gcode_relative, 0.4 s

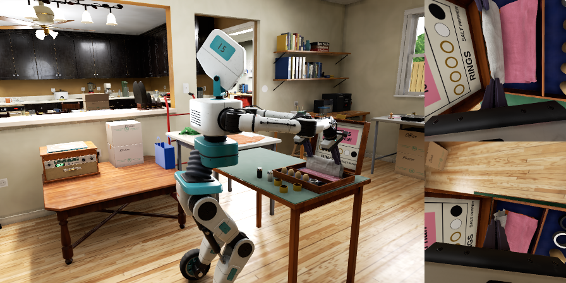R 688 -219 113, 44 8 -89, -88 -17 -45, 2. L 651 -32 113, 44 9 -89, -87 -17 -45, 2. Base. Camera -496 -1417 578, 34 92 -21, 94 -35 -2

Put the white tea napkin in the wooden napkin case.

T1 G91 G1 X-27.3 Y-5.2 Z-25.8 A-0.6 B4.3 C-0.1 S2.9
T2 G91 G1 X-26.8 Y-5.4 Z-26.0 A-0.7 B4.0 C-0.1 S2.8
